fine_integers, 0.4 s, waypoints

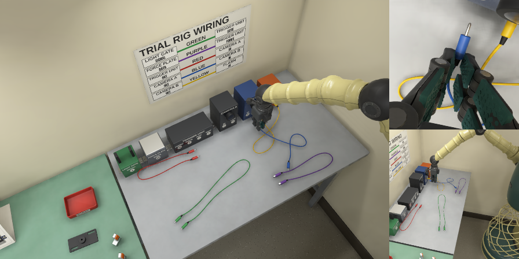R 900 -181 63, 5 -1 -100, -9 -100 0, 11. Base. Camera 360 460 1264, 49 -26 -83, -57 -82 -7
89961,-18086,6299,31304,-1442,738,1086,0,0,0

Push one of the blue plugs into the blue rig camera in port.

90869,-18199,5827,31300,-1973,797,0,0,0,0
